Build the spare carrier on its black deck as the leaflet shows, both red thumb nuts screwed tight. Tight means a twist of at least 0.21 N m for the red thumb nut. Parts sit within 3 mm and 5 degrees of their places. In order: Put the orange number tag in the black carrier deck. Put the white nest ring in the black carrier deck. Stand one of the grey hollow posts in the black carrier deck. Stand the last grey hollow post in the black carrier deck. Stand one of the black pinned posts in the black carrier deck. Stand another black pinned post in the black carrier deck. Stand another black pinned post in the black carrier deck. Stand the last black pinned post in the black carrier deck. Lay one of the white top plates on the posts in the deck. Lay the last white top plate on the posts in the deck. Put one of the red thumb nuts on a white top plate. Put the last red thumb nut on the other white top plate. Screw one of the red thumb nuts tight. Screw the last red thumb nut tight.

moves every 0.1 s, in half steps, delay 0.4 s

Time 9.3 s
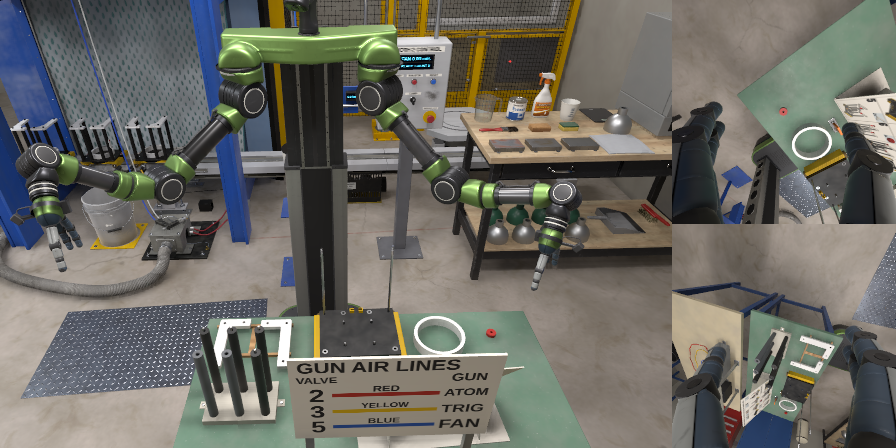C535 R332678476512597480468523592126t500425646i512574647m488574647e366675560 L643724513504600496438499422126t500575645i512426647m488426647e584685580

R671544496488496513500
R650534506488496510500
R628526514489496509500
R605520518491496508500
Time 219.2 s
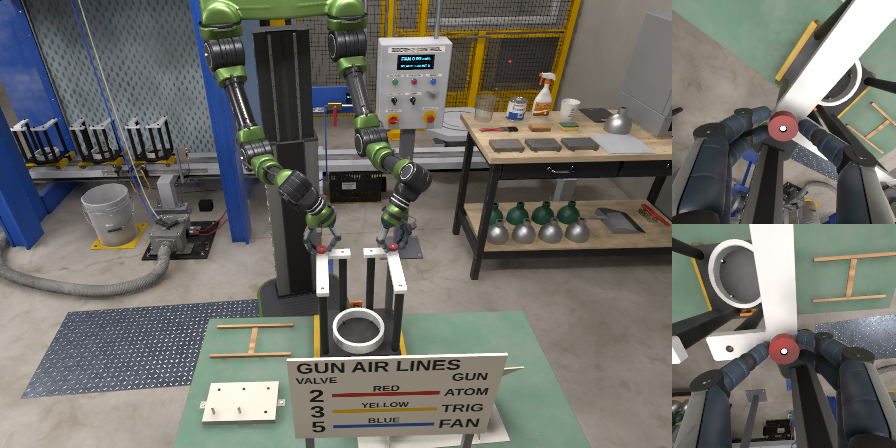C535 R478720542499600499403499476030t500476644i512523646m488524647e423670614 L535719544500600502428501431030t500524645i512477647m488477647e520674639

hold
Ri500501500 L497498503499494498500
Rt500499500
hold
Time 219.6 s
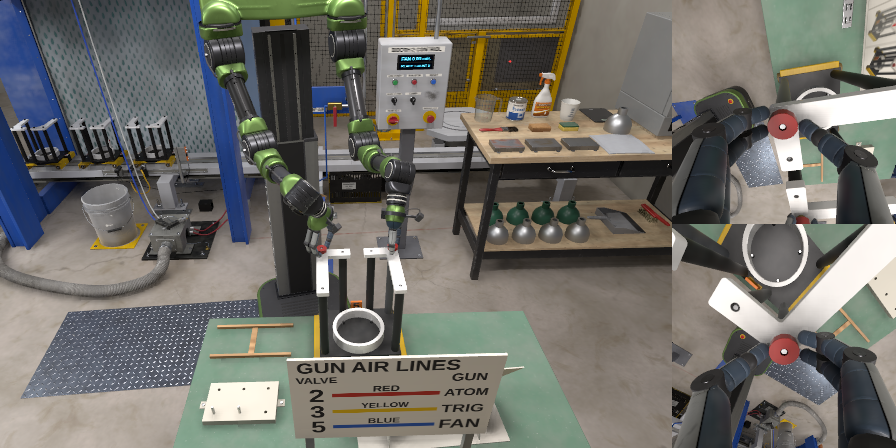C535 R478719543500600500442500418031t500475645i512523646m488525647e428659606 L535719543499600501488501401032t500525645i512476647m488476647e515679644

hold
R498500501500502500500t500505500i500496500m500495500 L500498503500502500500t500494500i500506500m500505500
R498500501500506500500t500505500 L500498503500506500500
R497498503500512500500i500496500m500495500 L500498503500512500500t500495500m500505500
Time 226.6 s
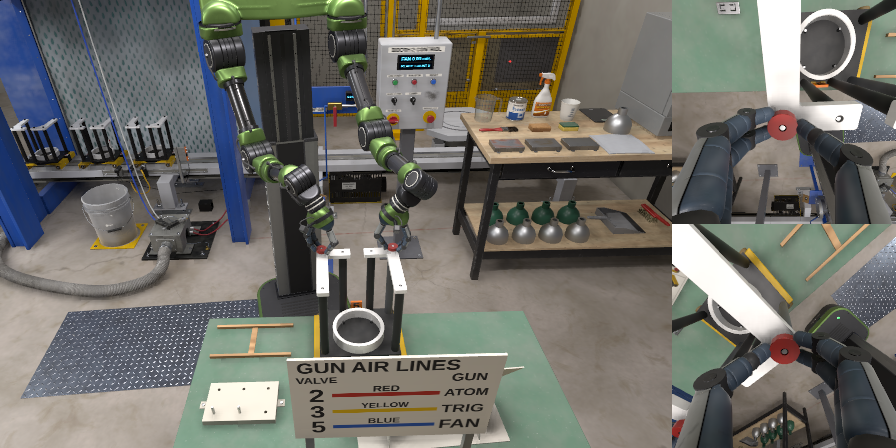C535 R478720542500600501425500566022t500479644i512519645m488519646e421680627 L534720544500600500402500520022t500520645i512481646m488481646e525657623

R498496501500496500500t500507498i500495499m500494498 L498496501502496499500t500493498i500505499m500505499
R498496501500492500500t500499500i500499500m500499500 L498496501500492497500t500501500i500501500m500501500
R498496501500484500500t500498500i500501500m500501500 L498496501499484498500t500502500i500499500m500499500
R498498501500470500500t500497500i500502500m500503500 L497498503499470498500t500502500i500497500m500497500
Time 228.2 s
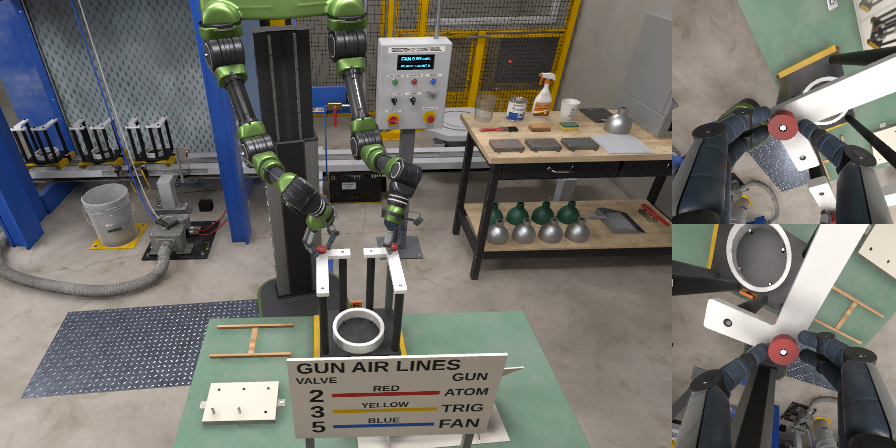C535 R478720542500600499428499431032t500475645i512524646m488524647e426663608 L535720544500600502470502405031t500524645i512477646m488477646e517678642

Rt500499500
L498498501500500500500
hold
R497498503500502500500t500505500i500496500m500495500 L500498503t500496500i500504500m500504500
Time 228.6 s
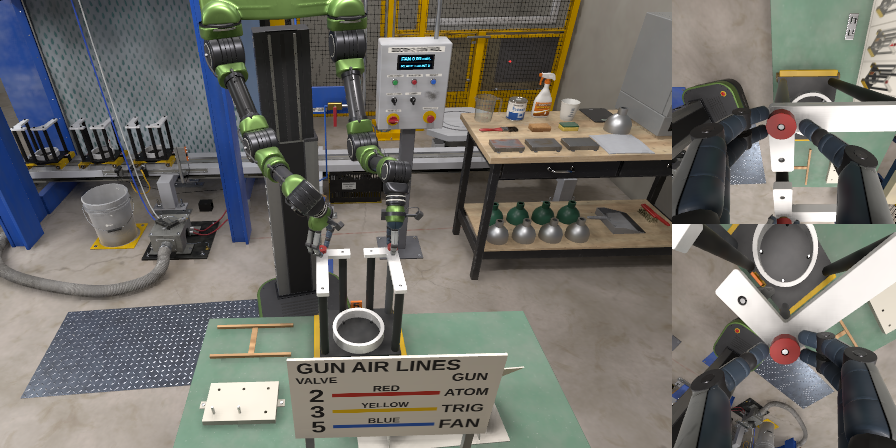C535 R478719543501600500446500416032t500475646i512524646m488524647e429658605 L535719543500600500493500400032t500525645i512476646m488476646e515679644

R497498503500504500500t500505500 L500498503500504500500
R497498503500510500500t500505500i500496500m500495500 L498498504500510500500t500496500i500504500m500504500
R497498503500514500500t500501500i500501500m500499500 L497498503500514500500t500499500i500500501m500499500
R497500503500540500500t500506498i500497499m500496498 L497498503500540500500t500495499i500504499m500504499
R498500501500580500500t500511496i500493498m500492497 L497500503500580500500t500489496i500509497m500508497
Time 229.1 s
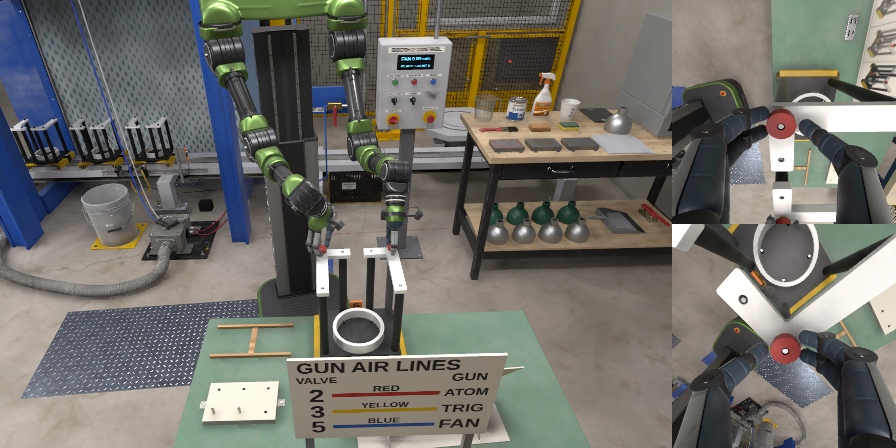C535 R478719543500600500446500416029t500476645i512523646m488522647e429658605 L535719543500600500493500400030t500524645i512477646m488477646e515679644

R498500501500618500500t500514494i500490497m500489496 L497500503500616500500t500485494i500512495m500512496
R498498501500640500500t500514495 L497498503500636500500i500510497m500510497
R497498500499648498500t500515495m500489497 L497496503498646501500t500486495i500511497m500511497
R497498500499650498500i500492497m500490497 L498496504500648503500
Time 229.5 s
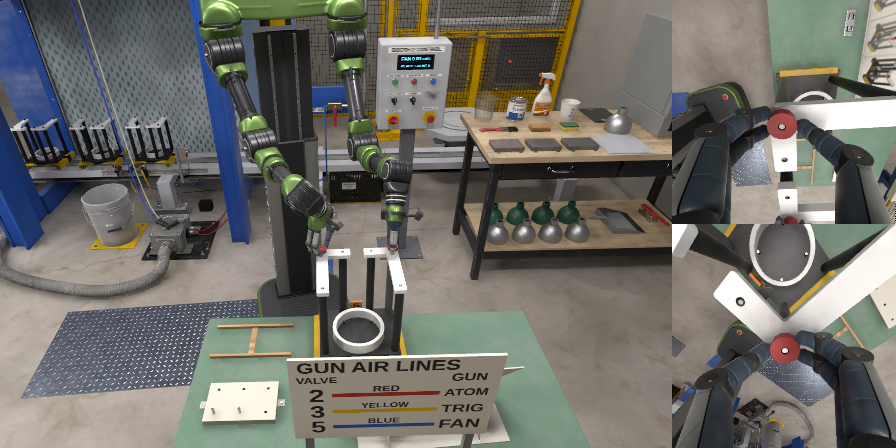C535 R478719543500600500435500424024t500479645i512521646m488520646e427662608 L535719544500600500479500402025t500521645i512479647m488479646e516678643

R497498500499650498500 L500496503500648503500
R497498500499650498500 L500498503500648503500i500510497m500510497
R497498500497624497500 L498496504500624503500
R497496500496580498500 L497496503500580503500
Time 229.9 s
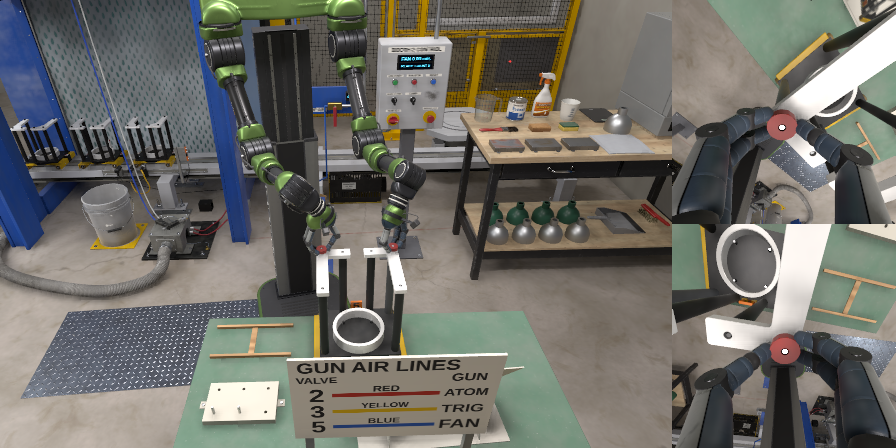C535 R478720542499600501400499491022t500479645i512519646m488519646e422674619 L534720544501600501418501443022t500520644i512481646m488480646e522670635

L497496503501538502500
R498496501
hold
hold
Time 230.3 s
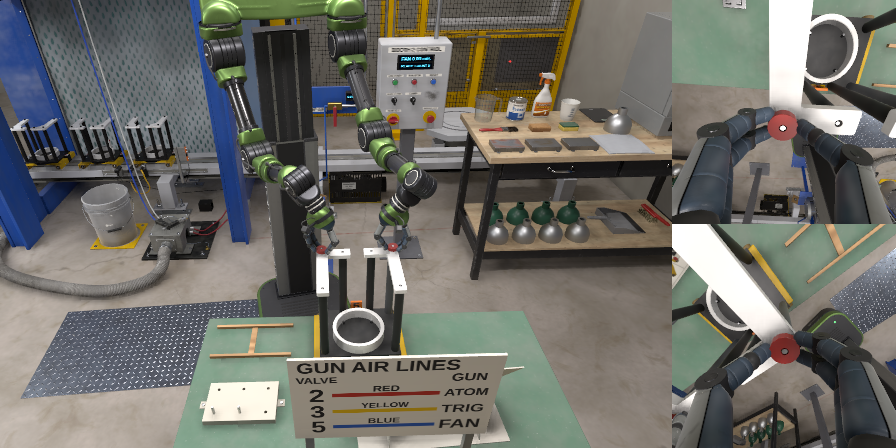C535 R478720542500600501423500563022t500479645i512519645m488519646e421680627 L534720544500600499401500516022t500520644i512481646m488481645e525658624

R497498503500496500500t500510496i500493498m500492497 L498496501500496500500t500489496i500507498m500507498
R497498503500492500500t500503499i500498499m500497499 L498496501500492500500t500496499i500502499m500503499
R497498503500484500500t500499500i500501500m500501500 L498496501500484500500t500501500i500499500m500499500
R498498501500470500500t500498500i500502500m500502500 L498498501499470498500t500502500i500498500m500498500
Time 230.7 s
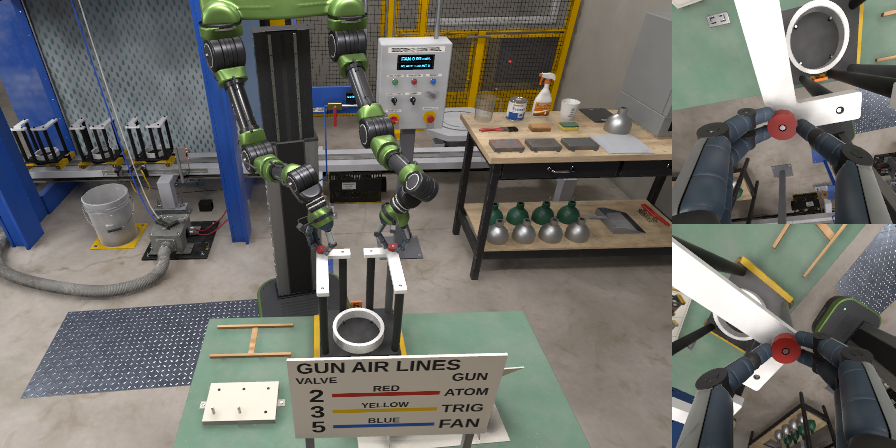C535 R478720542500600500429500571022t500480645i512520645m488519646e421680628 L534720544500600500403500526022t500520644i512481646m488481646e525656622

R497498503500434500500t500498500i500503500m500503500 L498498501500434497500t500502500i500498500m500498500
R497498503500398500500 L498498501500398497500
R498498504500372500500t500499500i500501500 L497498503500372500500
R500498503500360497500i500499500 L497498503498360501500
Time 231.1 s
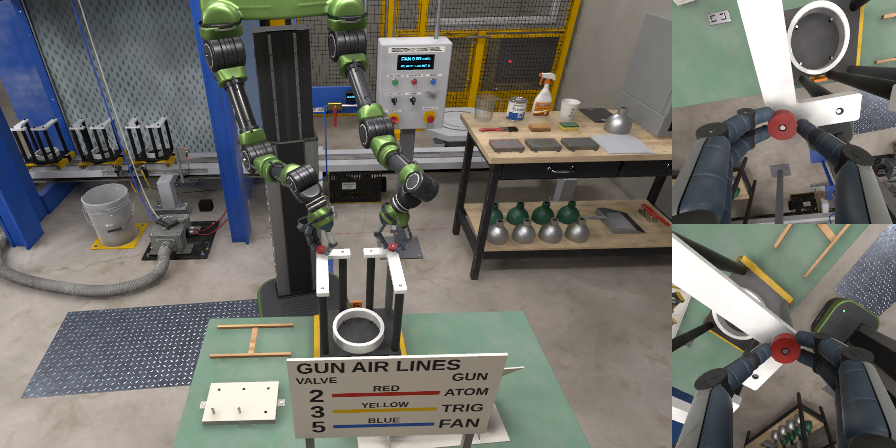C535 R478720542500600500425500567025t500478645i512521646m488520646e421680627 L534720544499600500402499521026t500522645i512480646m488479646e525658623

R500496503500354497500i500499500 L497498503498356501500
R500496503500352497500 L497496503498356501500
R500496503500352497500 L497498503497356500500
R498496504503362497500 L498496501497364500500
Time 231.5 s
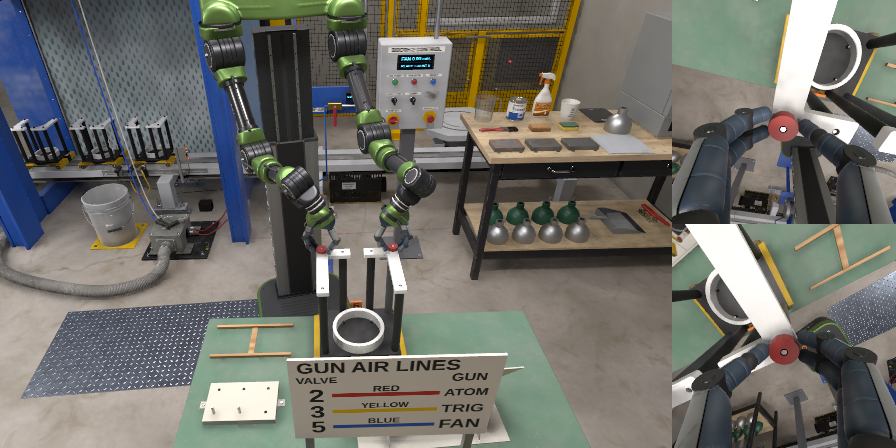C535 R478720542499600500401499517030t500476645i512523646m488523646e421675620 L535720544501600501406501466029t500524645i512478646m488478646e523669633

R500494506503400497500t500501499 L497496500497402500500
L497496500497446500500
Rt500501500 Li500498500
R498496504500494500500t500499500m500501500 L497498503499494498500
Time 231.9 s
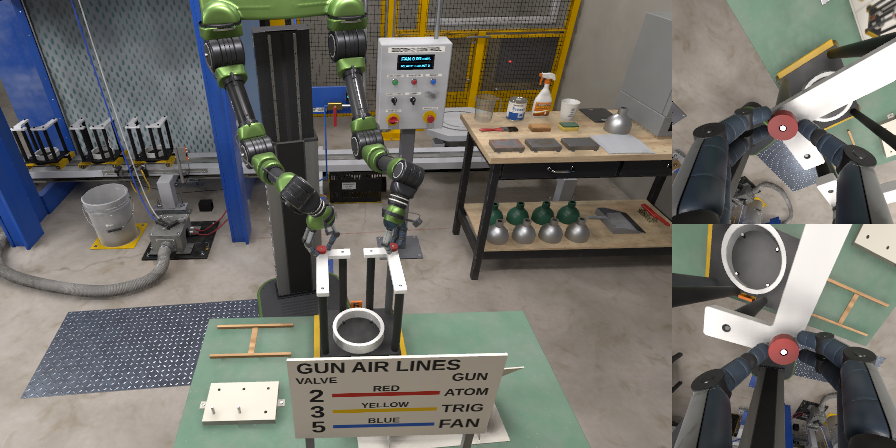C535 R478720542499600499421499438030t500475645i512522646m488523646e426663608 L535720544500600502461502408029t500524645i512478646m488477646e517678643

R497498503t500499501i500501501
Rt500498501i500502501
Rm500501500
R497498503500502500500t500504500i500496500m500496500 L498498501500502500500t500497501i500504501m500504501
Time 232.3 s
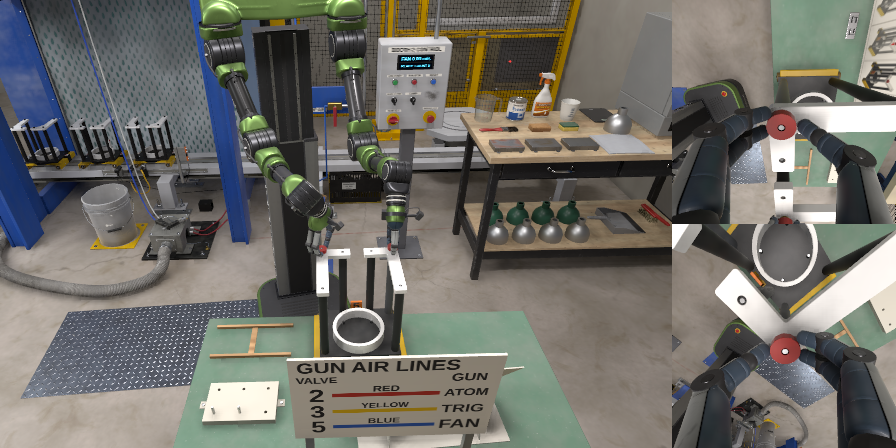C535 R478719543500600500446500416029t500476645i512522646m488523646e429658605 L535720543500600500493500400029t500524645i512477646m488477646e515679644

R497498503500504500500t500505500 L497498503500504500500
R497498503500510500500t500505500i500495500 L497498503500508500500t500496500i500505500m500499500
R497500503500514500500t500502500i500499500m500499500 L497498503500514500500i500503499m500502499
R498500501500540500500t500508497i500495498m500495498 L498500501500540500500t500492496i500507497m500507497
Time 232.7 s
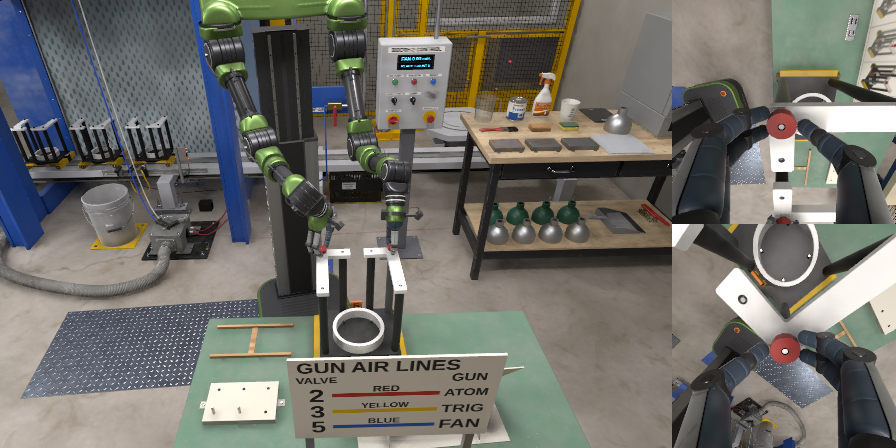C535 R478719543500600500446500416030t500475645i512523646m488523646e429658605 L535720543500600500493500400029t500523645i512477646m488477646e515679644

R498500501500580500500t500514495i500490497m500490497 L497500503500580500500t500490496i500508497m500509498
R498500501500618500500t500515493i500489496m500489496 L497498503500616500500t500492497i500507498m500507498
R498498501500640500500t500516494i500489497m500489497 L497498503500636500500t500491497i500507498m500507498
R497498500499648498500 L497498503498646501500t500489496i500508497m500508498
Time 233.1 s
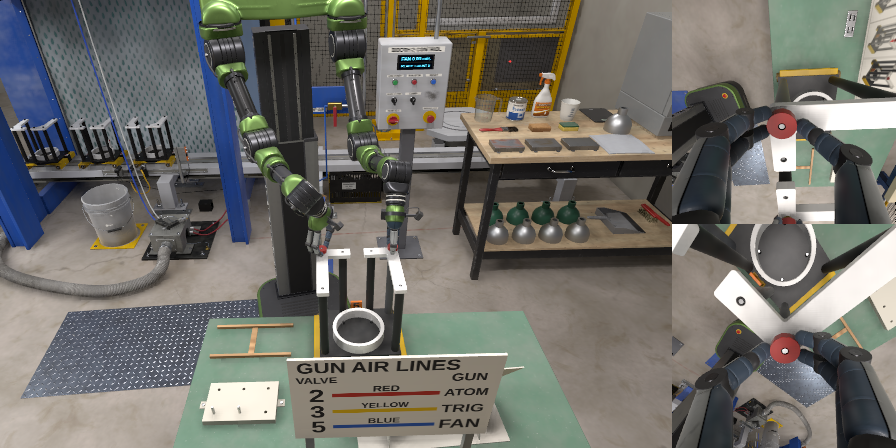C535 R478720543500600500439500421025t500478646i512520646m488521646e428660606 L535720544500600500484500401025t500521645i512479647m488479646e516679644

R497498500499650498500 L497498503500648503500t500487495i500509497m500509497
R496498501499650498500t500515495 L498498504500648503500t500486495i500510497m500510497
R496498501499650498500 L500496503500648503500
R498498501497624497500 L498496504500624503500
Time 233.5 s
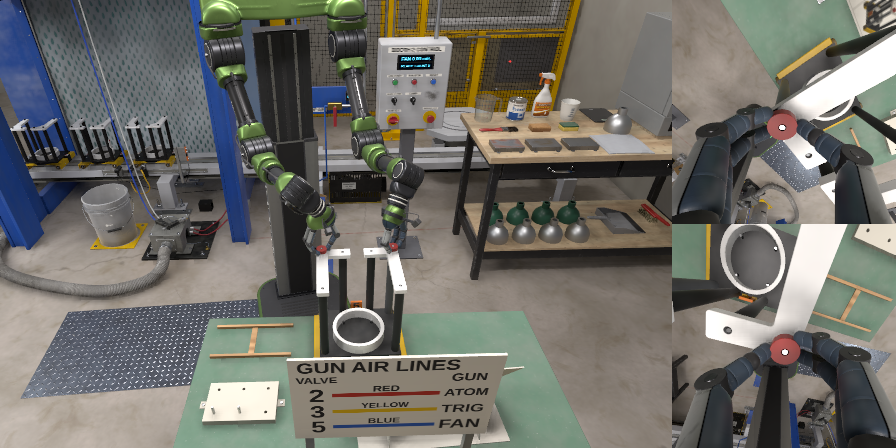C535 R478720542499600501402499480022t500479645i512519646m488519646e423672616 L534720544501600501425502434023t500520644i512480646m488480646e521673637

R500498500496580498500 L497496503501580504500
hold
hold
R498498501
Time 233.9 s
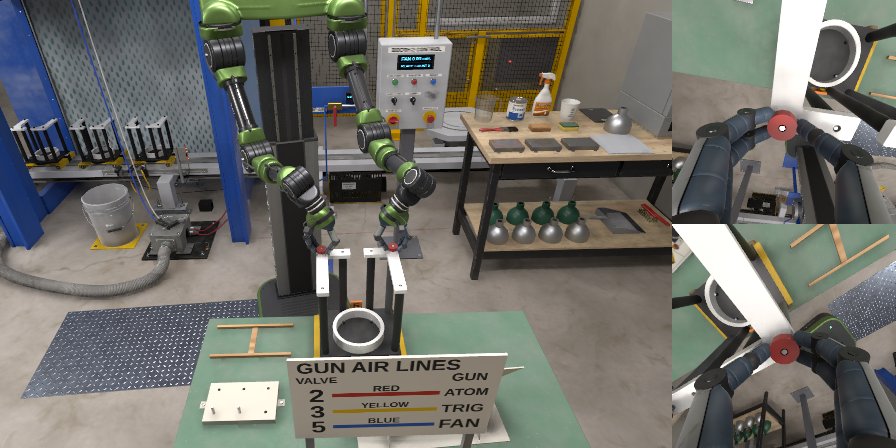C535 R478720542500600502419499558022t500479645i512518646m488519646e421679626 L534720544501600500400501509023t500520644i512481646m488480646e525660625

hold
Rt500511496i500491497m500492497 Lt500489497i500507498m500508498
R498498501500496500500t500504499i500497499m500497499 L498496501499496498500t500496499i500502499m500503499
R498498501500492500500t500499500i500501500m500501500 L498496501499492498500t500501500i500499500m500499500
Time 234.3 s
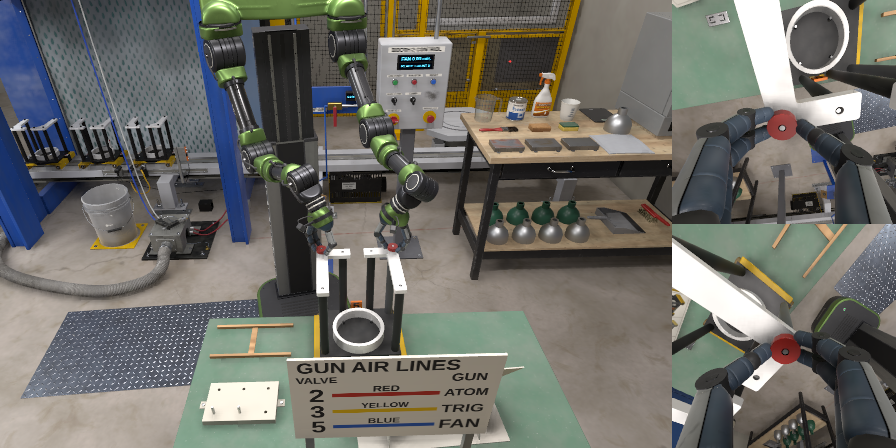C535 R478720542500600500429500571022t500480645i512519646m488519646e421680627 L534720544499600500403499526023t500520644i512481646m488480646e525656622

R498498501500484500500t500498500i500502500m500502500 L498498501499484498500t500502500i500498500m500498500
R497498503499472498500t500497500i500503500m500503500 L498498501500470500500t500502500i500498500m500498500
R497498503500436500500 L498498501502434499500
R497500503500398500500 L498498501502398499500
R500498503500370500500 L497498503500372500500
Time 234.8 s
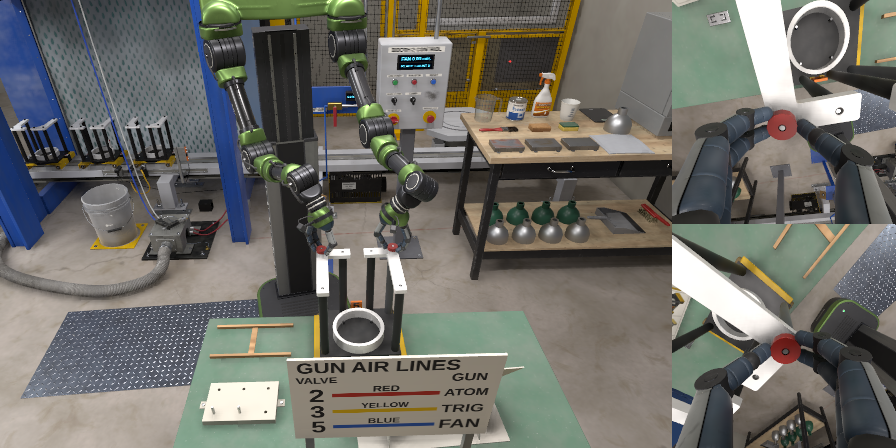C535 R478720542500600500426500568026t500478645i512521647m488521646e421680627 L534720544500600500403500522027t500522645i512479646m488478646e525657623

R500498503500358497500 L497498503498360501500
R500496503502354496500 L497498503498358501500
R498496504502354496500 L497496503497356500500
R498496504502354496500 L497496503497356500500t500501500i500499500
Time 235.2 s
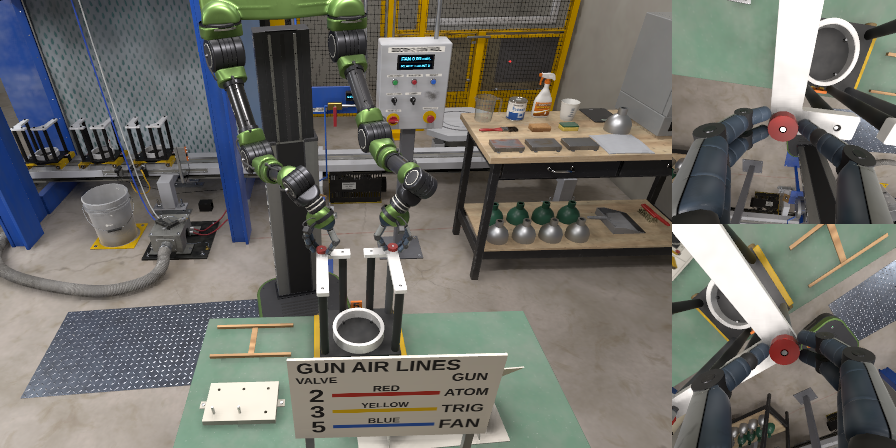C535 R478720542498600500404498527030t500476645i512523647m488523646e421677623 L535720543501600501403501475029t500523645i512478646m488477646e524666630

R498496504502362499500 L498496501497364500500m500499500
R500494506502400499500 L497496500497402500500i500498500
R500494506502444499500 L497498500497446500500t500501500
R500496506502478499500
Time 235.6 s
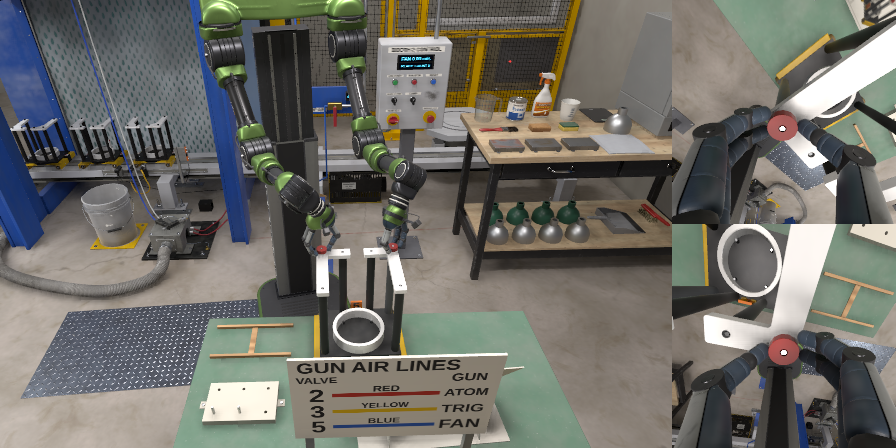C535 R478720542499600499415499447031t500475645i512523647m488523646e424667611 L535720544500600502452502412029t500523645i512477646m488477646e518676641

Ri500501500 L497498503499494498500t500501500m500499500
Rt500499500m500501500
Ri500501500
Ri500501500
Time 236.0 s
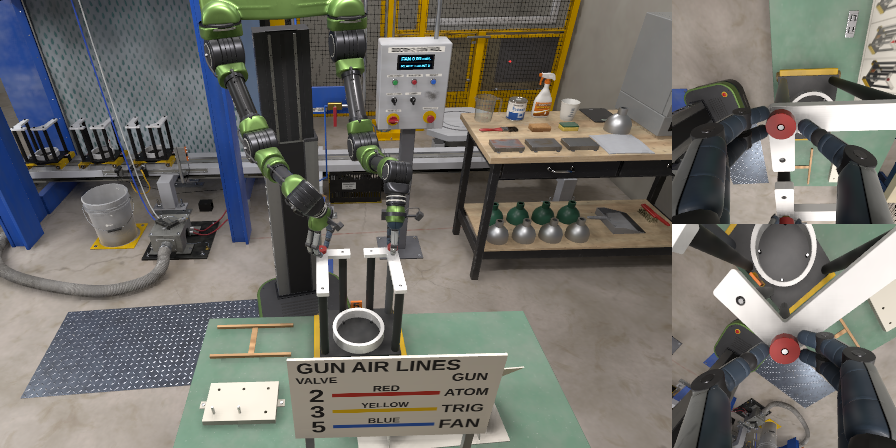C535 R478720543500600500446500416031t500475645i512523647m488523646e429659605 L535720543499600500493500400032t500525645i512476646m488476646e515679644

R497498503500502500500t500504500i500495500m500496500 Lt500496500i500504500m500504500
R497498503500504500500 L500498503500504500500
R497498503500510500500t500504500i500495500m500496500 L498498504500510500500i500504500
R497498503500514500500t500500501i500499500m500501500 L498498504500514500500i500501500m500499500
R498498501500540500500t500506498i500495498m500496499 L498498504500540500500t500497499i500503499m500503499
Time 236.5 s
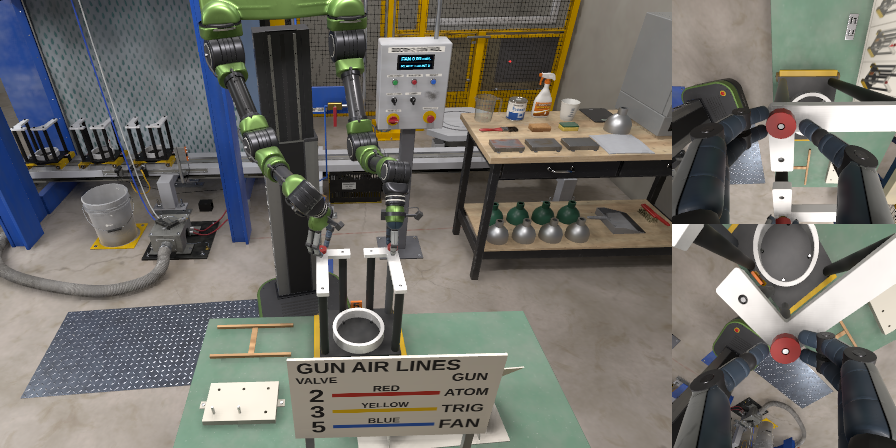C535 R478720543500600500446500416032t500475645i512524647m488524646e429658605 L534720543500600500493500400033t500525645i512476646m488475646e515679644

R498500501500580500500t500512495i500491496m500491497 L498500504502580499500t500491497i500508498m500507498
R498500501500618500500t500516494i500488496m500488497 L497498503500616500500t500485494i500512496m500512496
R498498501500640500500m500489497 L497498503500636500500m500510497
R497498503499648498500 L497498503498646501500t500485495i500510497m500510497
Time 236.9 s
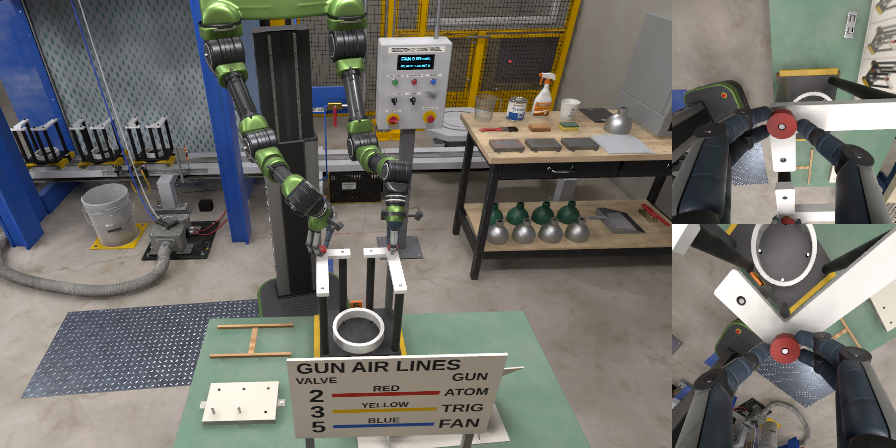C535 R478720543500600500441500419027t500477646i512521647m488522646e428660606 L534720544500600500488500401027t500522645i512478647m488478646e516679644

R497498503499650498500 L497496503500648503500
R497498503499650498500 L498496504500648503500
R497498500499650498500 L498496504500648503500
R498498501497624497500 L498496504500624503500
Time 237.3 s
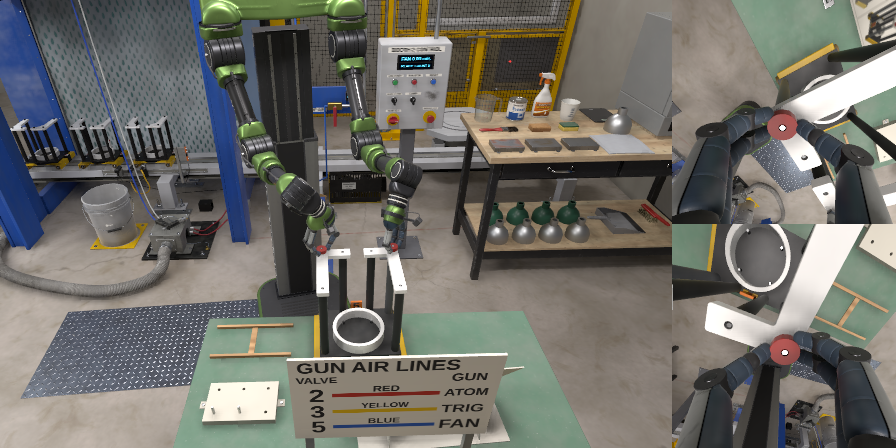C535 R478720542499600501405499470023t500479645i512518646m488519646e423672616 L534720544501600501432502427023t500520644i512481646m488480645e521673637

R498496501496578498500 L498496504501580504500
hold
hold
hold
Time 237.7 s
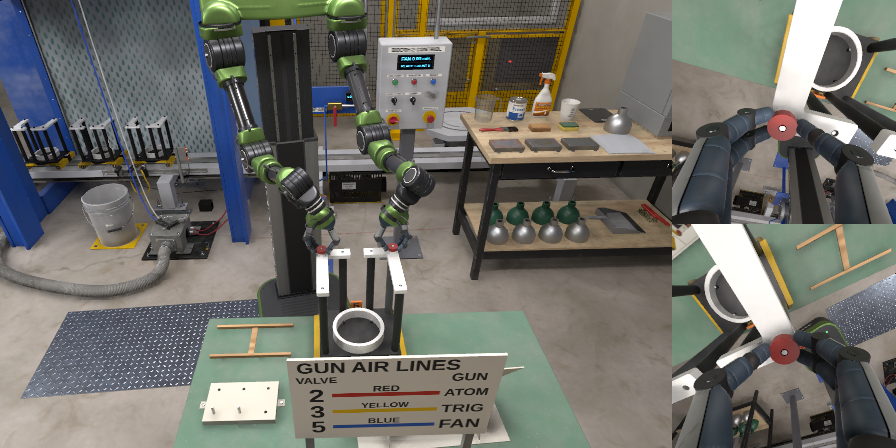C535 R478720542499600502414499551023t500479645i512518646m488519646e421679626 L534720544501600500400501501023t500520644i512481646m488480645e525660625

hold
R498498501500498500500t500511496i500492497m500492497 L497496503500496497500t500489496i500507498m500508498
R498498501500494500500t500504499i500497499m500497499 L498496501500492497500t500496499i500502499m500503499
R498498501500486500500t500499500i500501500m500501500 L498498501500484500500t500501500i500499500m500499500
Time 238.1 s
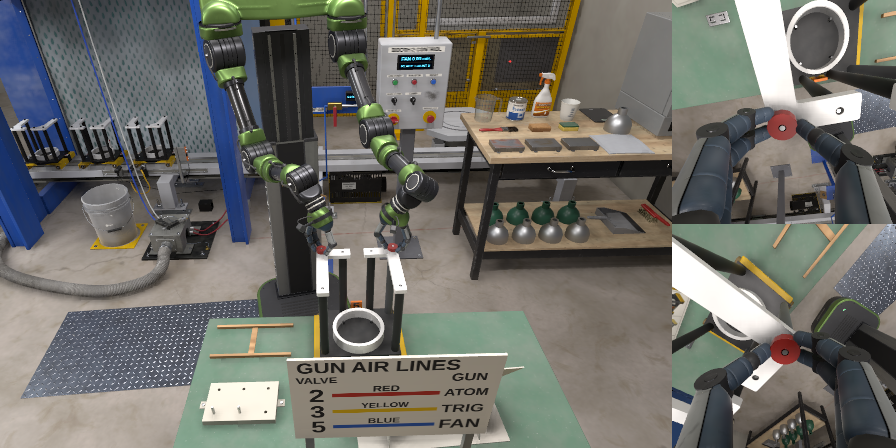C535 R478720542500600500429500570023t500479645i512519646m488520646e421680628 L534720544499600500403499526023t500520644i512481646m488480646e525656622

R498498501500470500500t500498500i500502500m500502500 L498498501500470500500t500502500i500498500m500498500
R500498503500434500500t500497500i500502500m500503500 L498498501500436500500t500502500i500498500m500498500
R498498504500398500500m500502500 L498498501499398498500
R498498504499372498500i500501500 L497498503500372500500
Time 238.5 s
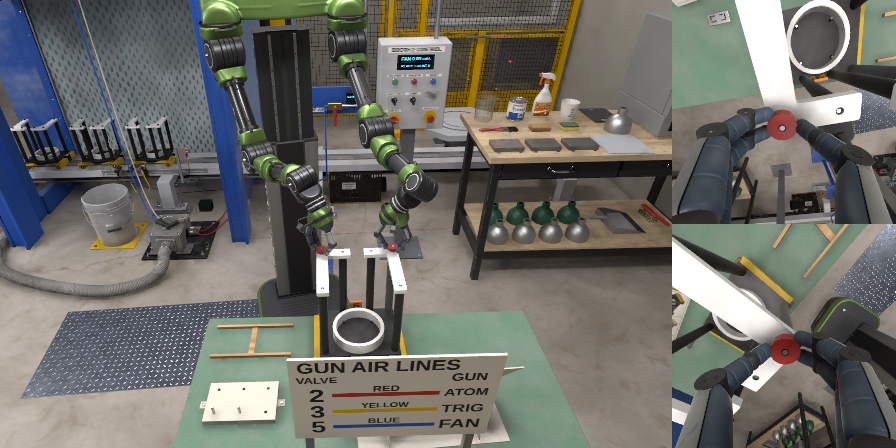C535 R478720542500600500427500569024t500479645i512519646m488521646e421680627 L534720544500600500403500523024t500521645i512480646m488479646e525657623

R498498504500360497500i500503500m500501500 L497498503498360501500
R500496503500354497500m500501500 L497496503498358501500
R500496503500352497500 L497498503497356500500i500499500
R500496503502352496500m500501500 L497498503497356500500t500501500i500498500
